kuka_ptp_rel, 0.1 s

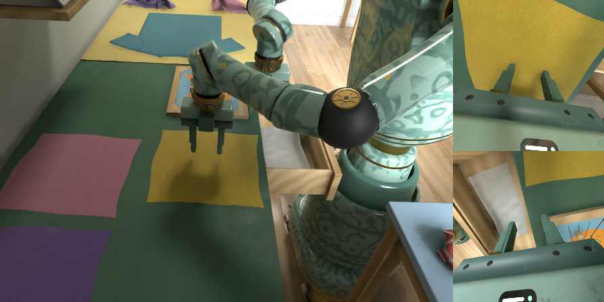R joints 77 13 -88 104 103 -112 39, 403 2 811, 0 0 -100, 100 -6 0, 48. L joints 75 26 -76 81 101 -107 -10, 553 147 795, 1 1 -100, -99 11 -1, 50. Torso joints 265. Base. Camera 577 760 1307, -9 -76 -65, -100 7 5

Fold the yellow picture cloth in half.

R: PTP_REL {A1 0.32, A2 -1.97, A3 0.52, A4 -4.22, A5 0.45, A6 0.05, A7 -1.94}
R: GRIP(51.9)
L: PTP_REL {A1 -0.21, A2 1.13, A3 0.37, A4 0.25, A5 0.01, A6 0.22, A7 -1.20}
L: GRIP(52.8)
